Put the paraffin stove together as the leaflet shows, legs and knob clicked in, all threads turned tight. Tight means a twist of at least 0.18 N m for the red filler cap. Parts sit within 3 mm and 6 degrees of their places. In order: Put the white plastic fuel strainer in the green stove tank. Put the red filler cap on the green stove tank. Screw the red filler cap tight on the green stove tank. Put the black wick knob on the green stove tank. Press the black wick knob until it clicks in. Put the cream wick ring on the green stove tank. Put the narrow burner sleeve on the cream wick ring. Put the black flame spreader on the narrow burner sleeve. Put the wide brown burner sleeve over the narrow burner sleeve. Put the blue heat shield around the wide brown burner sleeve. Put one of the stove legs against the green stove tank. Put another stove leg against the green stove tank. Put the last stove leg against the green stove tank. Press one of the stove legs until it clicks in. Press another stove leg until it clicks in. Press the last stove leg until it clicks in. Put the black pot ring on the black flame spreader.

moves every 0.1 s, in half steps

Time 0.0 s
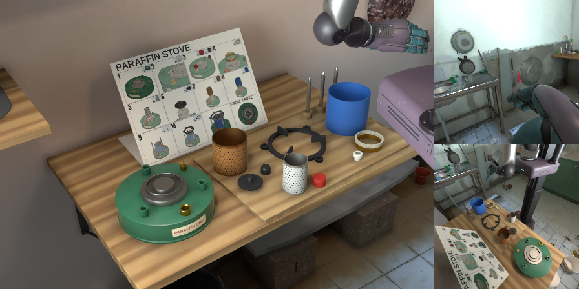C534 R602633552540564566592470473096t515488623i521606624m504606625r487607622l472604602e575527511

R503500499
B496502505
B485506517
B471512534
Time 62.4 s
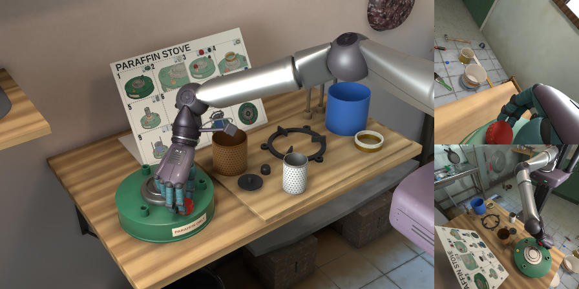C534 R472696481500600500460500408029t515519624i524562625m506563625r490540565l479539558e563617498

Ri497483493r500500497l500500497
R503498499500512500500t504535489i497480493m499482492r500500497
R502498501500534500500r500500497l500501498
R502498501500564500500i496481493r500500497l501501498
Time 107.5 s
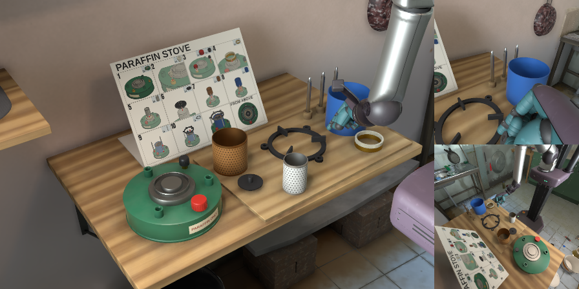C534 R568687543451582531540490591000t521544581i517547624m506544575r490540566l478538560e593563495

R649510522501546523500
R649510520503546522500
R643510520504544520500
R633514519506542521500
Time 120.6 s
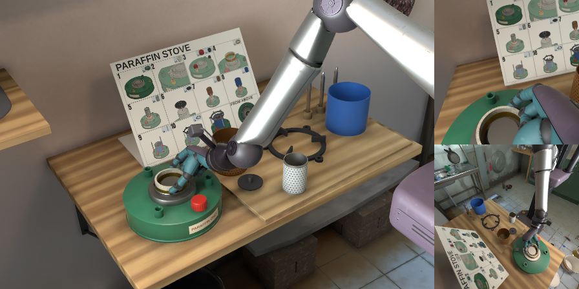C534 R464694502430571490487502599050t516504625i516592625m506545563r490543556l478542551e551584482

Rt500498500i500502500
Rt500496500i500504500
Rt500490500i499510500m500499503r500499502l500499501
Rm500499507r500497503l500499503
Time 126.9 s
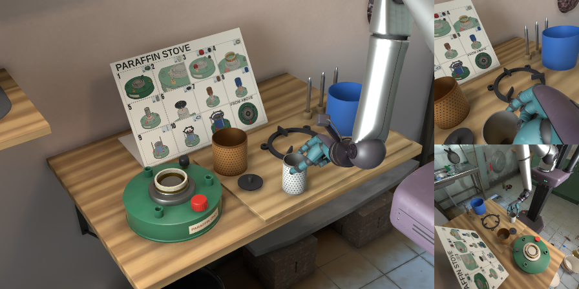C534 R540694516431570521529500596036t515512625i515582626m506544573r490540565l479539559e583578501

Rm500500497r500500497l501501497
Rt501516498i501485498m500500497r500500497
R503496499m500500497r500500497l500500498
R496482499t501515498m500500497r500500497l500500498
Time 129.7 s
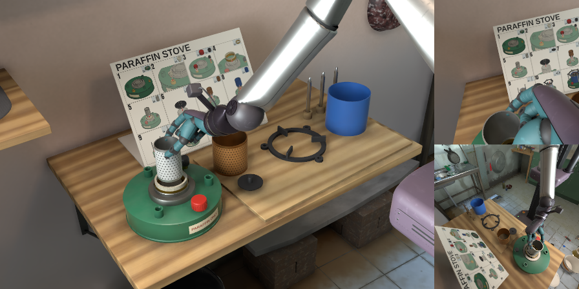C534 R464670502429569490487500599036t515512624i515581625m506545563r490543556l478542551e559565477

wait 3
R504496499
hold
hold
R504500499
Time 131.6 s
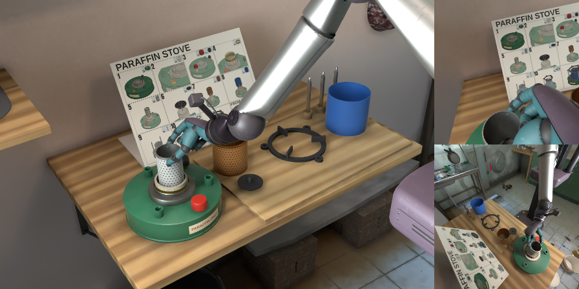C534 R464675502428569491487500599036t515512624i515581625m506545563r490543556l478542551e558570479

R502512501
R503512499
R503510499
R503510499
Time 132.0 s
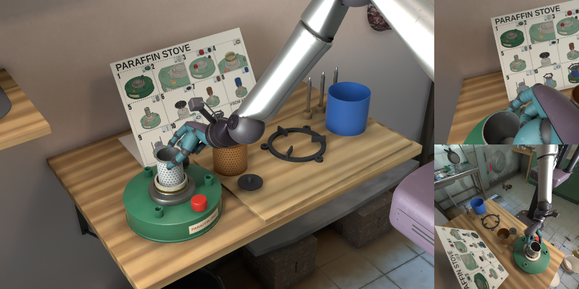C534 R464677502428569491487500599036t515512624i515581625m506545563r490543556l478542551e557572480

R503510499
R503510499
hold
R503496499
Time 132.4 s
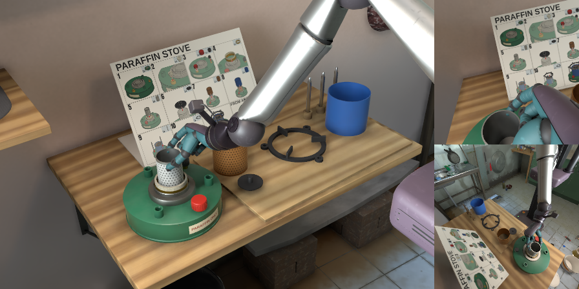C534 R464678502428569491487499599036t516512624i515581625m506545563r490543556l478542551e557573481

hold
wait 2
R504498499
hold
Rt500509499i501491499
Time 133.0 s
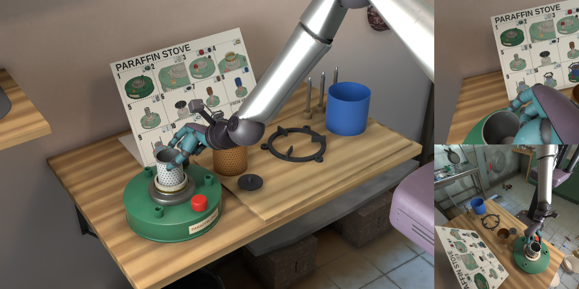C534 R464678502428569491487500599036t516512624i515581625m506545563r490543556l478542551e557572480

Rt500502500i500499500
R503496499t500498500i500502500
Rt500496500i500503500
Rt500492500i500507500m500500502r500499501l500499501
Rt500491500i500510500m500499505r500500503l501498503
Ri500507500m500500506r500499504l501498505
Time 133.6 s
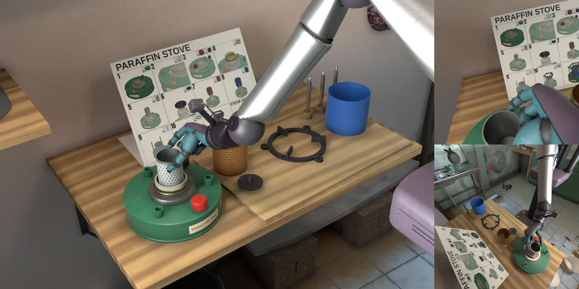C534 R464678502428569491487500599048t515504624i515590625m506544565r490543558l478540552e557572480

Rm500500506r500499503l500499503
Rm500500505r500497504l500500502
Rm500499504r500498504l500500502
Rm500499503r500499505
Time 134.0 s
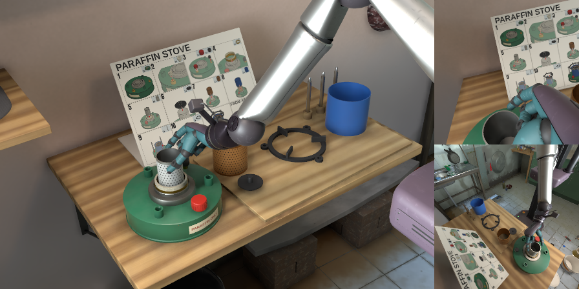C534 R464678502428569491487500599053t516501624i515593625m506544572r490540563l478539556e557572480

R508492501t499510500i500490500l501500503
R518480502t499512500i500488500m500500501
R536470506500502500500t499511500i500488500
R561470512500506500500t500510500i500488500l500500501
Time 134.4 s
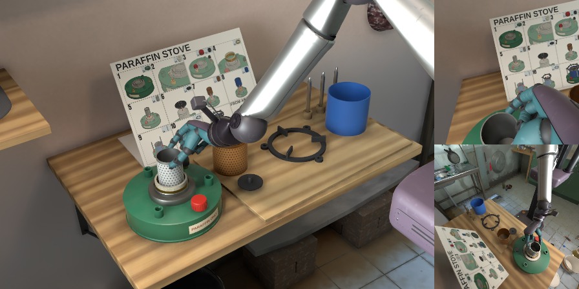C534 R466676502428569491487500599037t514511624i515582625m506543574r490540566l479539559e559570480

R585482518499510502500t501501500i501498500
R608502523499514502500t501506500i501494500m500500498r500500498l500500499
R621520528499518502500t501513499i501489499m500500497r500500497l500500497
R627532529499518502500t501515498i501485498m500500497r500500497l501500497
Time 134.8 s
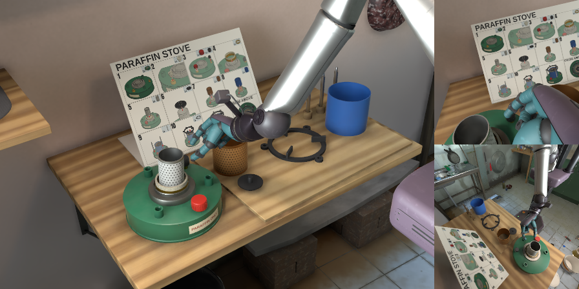C534 R481675506428569496494500600027t515517624i515575625m506543572r490540564l479539558e566566483

R629536530499518502500t500514497i501486497m500500497r500500497l501501497
R618534526499516502500t499497501i499502501m500500503r500500503l500500503
R583524517t500499501i500501501m500500503r500500503l500500503
R544512506499506502500t500495502i499506502l500500502
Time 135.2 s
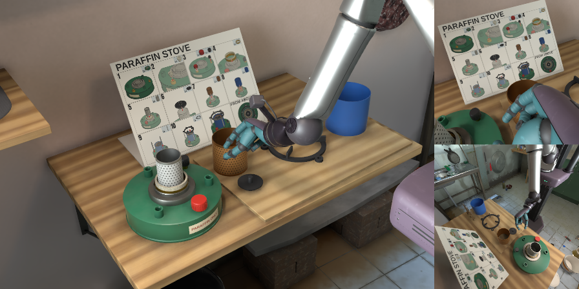C534 R499680511427568502503500600017t515524624i516568625m506543573r490540565l479539559e572567489

Rm500500501l500500501
R506500500
hold
R506498500
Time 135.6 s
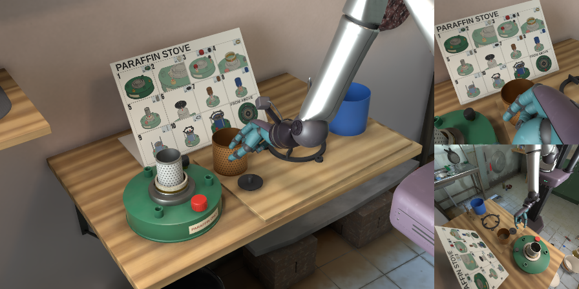C534 R501681511427568503504500600020t515522625i515571626m506543574r490540566l479539560e573568490

R520496502500502500500
R541496509500506500500
R568506516499510502500
R590522519501512503500
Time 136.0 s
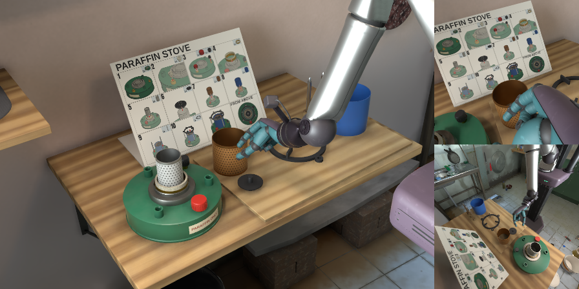C534 R506681512427568504506500600020t515522625i515571626m506543574r490540566l479539560e575567491

R606536524501514503500
R608546525501514503500
R590552521501512503500
R566554518499510502500
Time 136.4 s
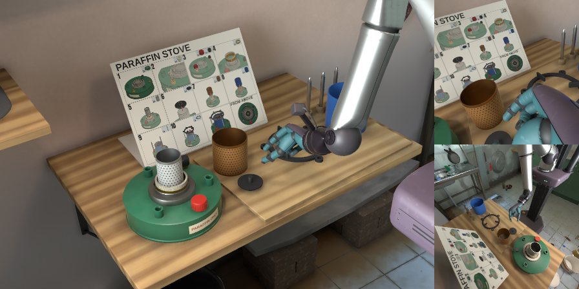C534 R523689517426567511514500599020t515522625i515571626m506543574r490540566l479539560e581573497

R534550513499508502500
R508542509
R496526505
hold
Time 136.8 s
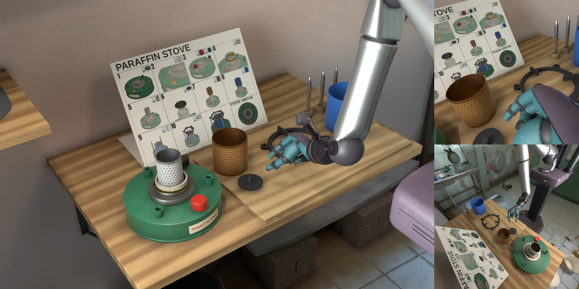C534 R525695519426566513517500599020t515522625i515571626m506543574r490540566l479539560e581580501

hold
hold
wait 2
R491512501t500503499i500498499
R480524504t500507499i500493499l500500499
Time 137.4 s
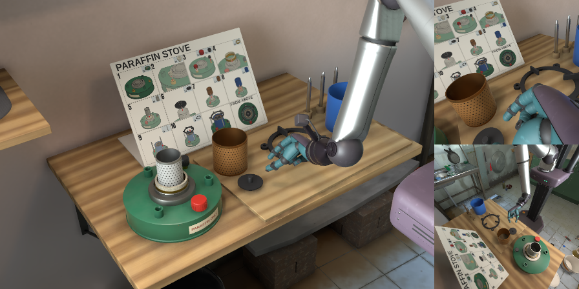C534 R524696519426566513517500599019t515522625i515570626m506543574r490540566l479539560e581581501

R469536505t500504500i500496500l501500500
R465540505t500503499i500497499
R465540505t500499500i500501500l500500501
R469538505t499500500i500501500
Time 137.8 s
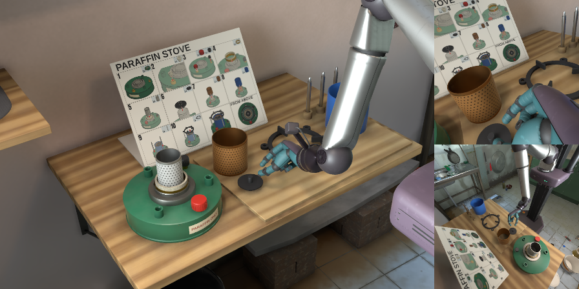C534 R519702520426566513517500599013t515527624i515566625m506543574r490540566l479539560e577587502

R472534503t500500501
R473532504t500504500i500497500
R476528503t500505500
R480524504t500505500i500496500
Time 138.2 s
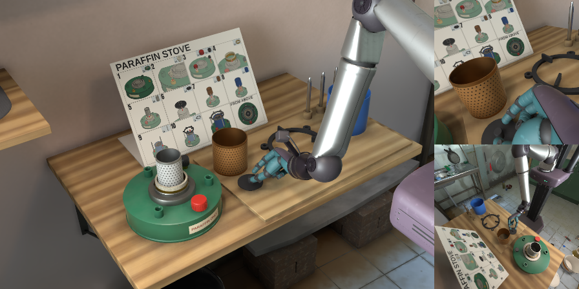C534 R514707520426566513517500599010t515530624i516565625m506543574r490540566l479539560e573593502

Rt500504500i500496500
Rt500504500i500496500
Rt500504500i500496500
Rt500504500i500496500
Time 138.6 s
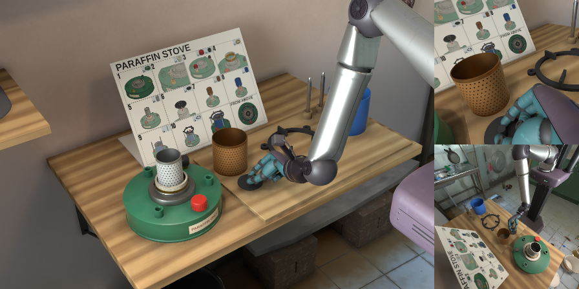C534 R512709521426566513517500599003t515534625i516561625m506543574r490540566l479539560e572595502

Rt500502499i500498499l500500499
Rt500506498i501494498m500500498r500500499l500500498
Rt501510496i502490496m500500497r500500497l501500497
Rt501511497m500500497
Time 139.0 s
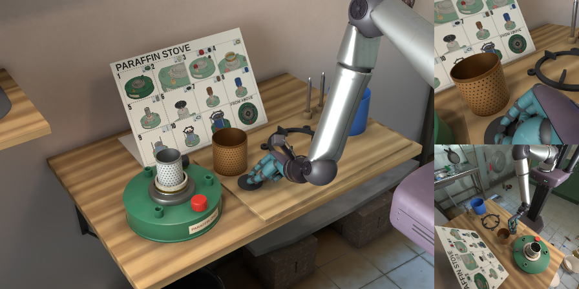C534 R512709521426566513517500599002t515535624i516560625m506543572r490540564l479539558e572595502

Ri502490497m500500497r500500497l501501497
Rm500500497r500500497
R501496498500498500500i501490497m500500497r500500497l500500498
R497482497m500500497r500500497l500500498
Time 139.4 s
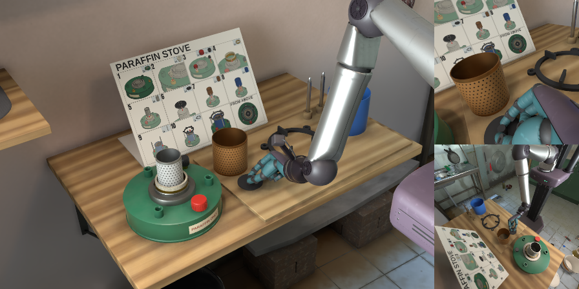C534 R512709521426566513517500599001t516536624i516560625m506543569r491540561l479540555e572595502

R490464492
R475444479500496500500m500500497r500501497l500501498
R463428465500492500500
R452414448500488500500
